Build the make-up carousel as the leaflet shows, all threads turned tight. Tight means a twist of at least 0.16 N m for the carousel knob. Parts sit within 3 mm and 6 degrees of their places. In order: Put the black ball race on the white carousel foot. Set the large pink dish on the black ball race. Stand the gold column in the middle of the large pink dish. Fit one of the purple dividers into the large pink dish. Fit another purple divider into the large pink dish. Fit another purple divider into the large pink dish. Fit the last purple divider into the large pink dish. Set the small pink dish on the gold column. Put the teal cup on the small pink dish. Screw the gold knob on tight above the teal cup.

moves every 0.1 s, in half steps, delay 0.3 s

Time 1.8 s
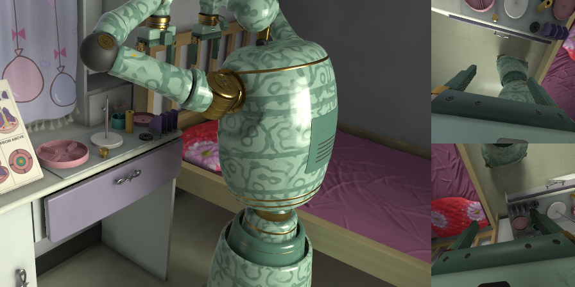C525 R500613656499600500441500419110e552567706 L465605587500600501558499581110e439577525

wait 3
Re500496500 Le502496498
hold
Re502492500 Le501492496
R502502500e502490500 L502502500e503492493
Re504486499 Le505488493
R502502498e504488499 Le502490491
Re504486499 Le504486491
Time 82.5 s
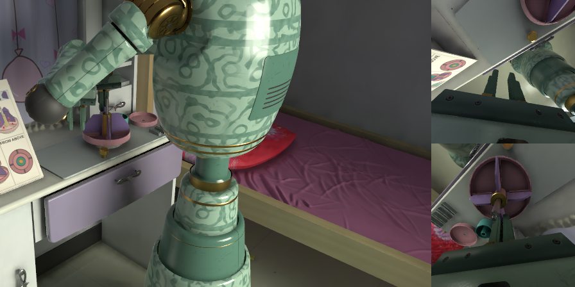C525 R419658631501600502411502454003e488593648 L412650567500600499599500516022e417601496

R502512502
R502514500
R502510498
hold
hold
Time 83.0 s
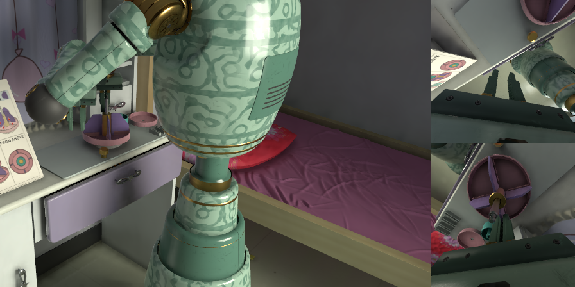C525 R419660632501600502406501465003e489595647 L412650567500600499599500516022e417601496

hold
R493502497500480500500
R487506494500460500500
R484508489500446500500
R485508486498440500500
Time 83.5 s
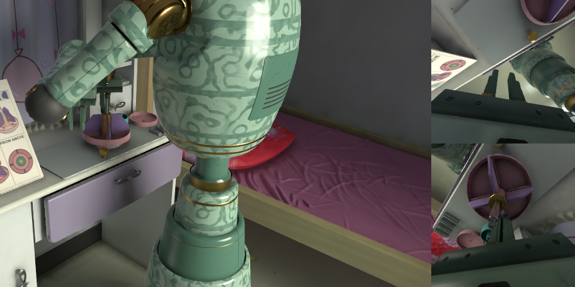C525 R419661631501600502407501463003e489594647 L412650567500600499599500516022e417601496

R487504486498444500500
R490500488500454500500
R493498493500472500500
R497498496
hold
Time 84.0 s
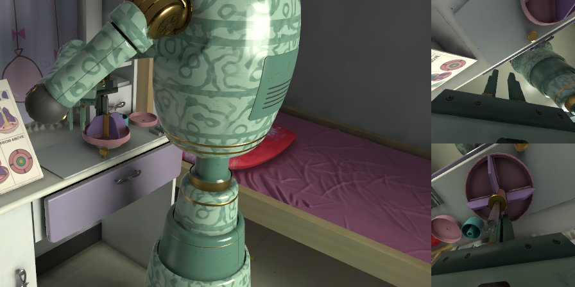C525 R415663628501600501435501424003e485593642 L412650567500600499599500516022e417601496

hold
hold
hold
R500500500500500500517
hold
hold
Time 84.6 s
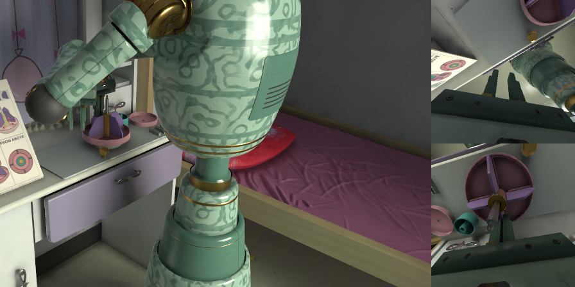C525 R415663628501600501442501419003e484593642 L412650567500600499599500516022e417601496

hold
R502494500
R502476500
R501460508502496500500
R501456526500488500500
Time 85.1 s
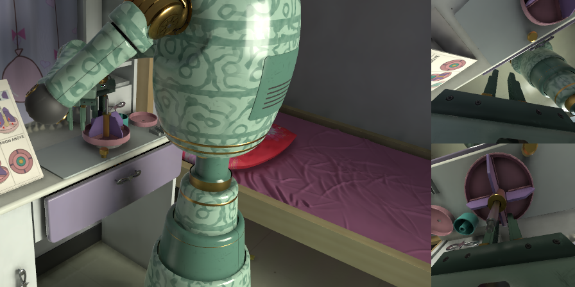C525 R415663628501600501442501419020e484593642 L412650567500600499599500516022e417601496

R508468547500478500500
R534498563500466500500
R561526566500458500500e557512557
R574538562500454500500
R579538557500454500500
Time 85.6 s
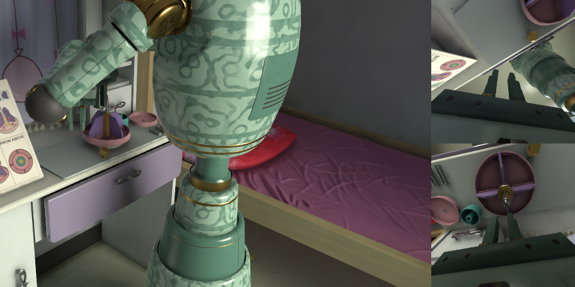C525 R416655635500600501452501412020e488591651 L412650567500600499599500516022e417601496

R581538555500456500500
R578536553500458498500
R574534552500460498500
R565530545500464500500
R549522534500474500500
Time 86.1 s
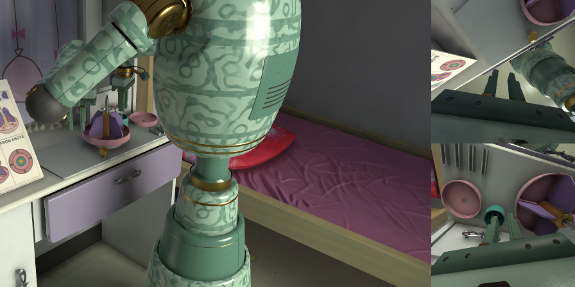C525 R436665651500600501492501400020e508595664 L412650567500600499599500516022e417601496

R532514521500484500500
R514506510
R504502501
hold
hold
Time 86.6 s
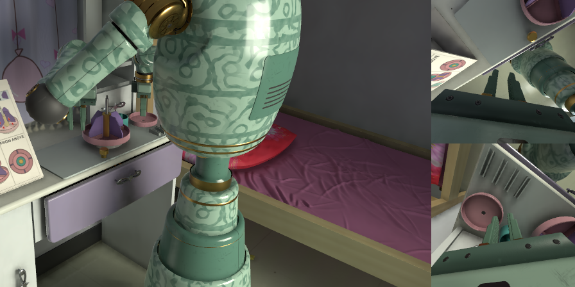C525 R449671661500600501517501401020e519596669 L412650567500600499599500516022e417601496

R500514500
R500528500
R500538500
R500540500
R502534498
R502524500
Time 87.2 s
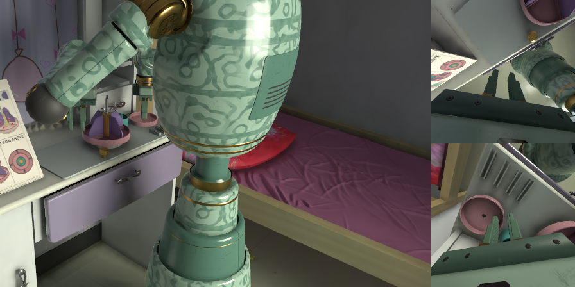C525 R449675661500600501517501401020e518597666 L412650567500600499599500516022e417601496

hold
R500502500
R500500500500498500500
R500500500500498500480
R500498500500500500500
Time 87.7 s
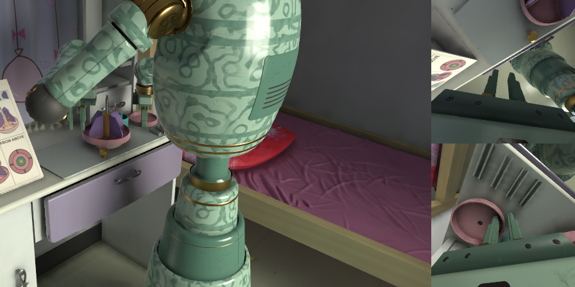C525 R450682661500600501516501401020e517600664 L412650567500600499599500516022e417601496

hold
hold
R500496500
R500480498
R500458498
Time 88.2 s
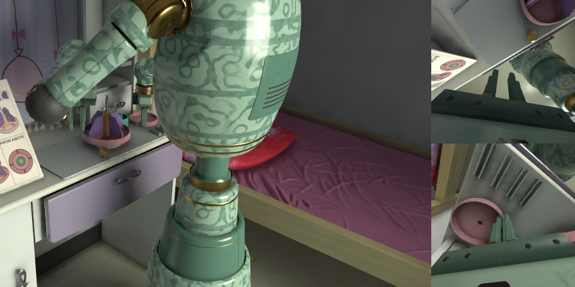C525 R450682661500600501517501401002e517600664 L412650567500600499599500516022e417601496

R497432494
R494414487
R490406475
R486406464
R479412451
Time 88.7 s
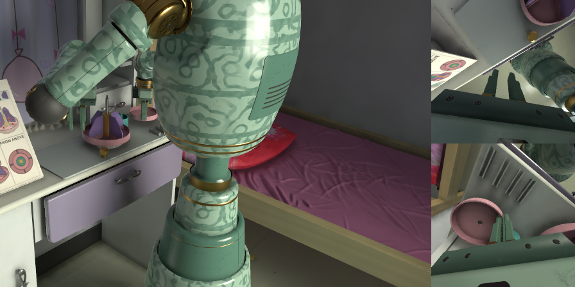C525 R449671660500600501517501401002e519595669 L412650567500600499599500516022e417601496

R473420440
R467432429
R461442419
R460452414
R460462412
